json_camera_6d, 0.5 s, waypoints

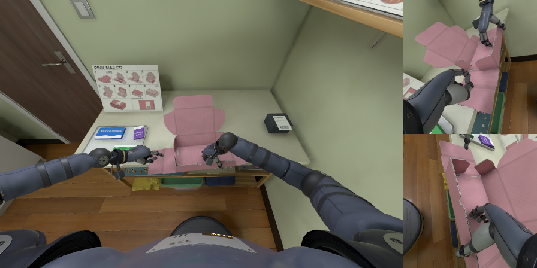R 58 148 696, 21 73 65, -73 -32 60, 86, tips 15 -6 125, 21 95 125, 4 96 125, -12 91 122, -27 91 108. L -254 141 672, 16 57 80, -71 63 -31, 0, tips 32 -78 95, 29 -109 121, 5 -41 64, -10 -38 59, -22 -38 55. Base. Head 0 52. Camera 1449, 0 -62 -79
{"right": {"position": [0.058, 0.148, 0.696], "rotation": [-0.648, 0.601, -0.468, -0.731, -0.320, 0.602], "gripper": 0.086, "thumb": [0.015, -0.006, 0.125], "index": [0.021, 0.095, 0.125], "middle": [0.004, 0.096, 0.125], "ring": [-0.012, 0.091, 0.122], "little": [-0.027, 0.091, 0.108]}, "left": {"position": [-0.254, 0.141, 0.672], "rotation": [0.680, 0.524, -0.512, -0.715, 0.629, -0.306], "gripper": 0.000, "thumb": [0.032, -0.078, 0.095], "index": [0.029, -0.109, 0.121], "middle": [0.005, -0.041, 0.064], "ring": [-0.010, -0.038, 0.059], "little": [-0.022, -0.038, 0.055]}, "base": [0.000, 0.000, 0.000], "head": [-0.001, 0.907]}

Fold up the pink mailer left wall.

{"right": {"position": [0.059, 0.150, 0.698], "rotation": [-0.648, 0.600, -0.469, -0.729, -0.308, 0.612], "gripper": 0.087, "thumb": [0.015, -0.006, 0.125], "index": [0.021, 0.096, 0.125], "middle": [0.004, 0.096, 0.125], "ring": [-0.012, 0.092, 0.122], "little": [-0.028, 0.093, 0.108]}, "left": {"position": [-0.262, 0.169, 0.672], "rotation": [0.598, 0.592, -0.541, -0.738, 0.669, -0.083], "gripper": 0.000, "thumb": [0.033, -0.078, 0.095], "index": [0.029, -0.109, 0.121], "middle": [0.005, -0.041, 0.063], "ring": [-0.010, -0.038, 0.059], "little": [-0.022, -0.038, 0.055]}, "base": [0.000, 0.000, 0.000], "head": [-0.003, 0.907]}
